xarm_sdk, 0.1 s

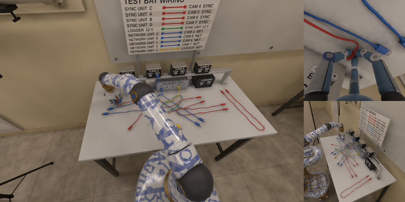R 634 319 815, 13 -2 -99, -8 100 -3, 11, tips 0 -16 147, 8 6 145, -12 8 146. Base. Head -8 50. Camera 15 140 1524, 64 -9 -77, -14 -99 0
arm.set_servo_cartesian([633.5, 319.0, 814.6, -178.4, 7.5, -175.0])
arm.set_gripper_position(66)
arm.move_thumb(0.0, -16.3, 146.5)
arm.move_index(8.1, 5.9, 145.4)
arm.move_middle(-12.1, 7.5, 145.7)
base.move(0.0, 0.0, 0.0)
head.move(-8.0, 50.0)

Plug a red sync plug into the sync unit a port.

arm.set_servo_cartesian([634.5, 318.8, 810.4, -178.4, 7.6, -175.1])
arm.set_gripper_position(0)
arm.move_thumb(0.0, -1.2, 139.0)
arm.move_index(-6.5, -3.6, 135.0)
arm.move_middle(5.7, -3.5, 135.2)
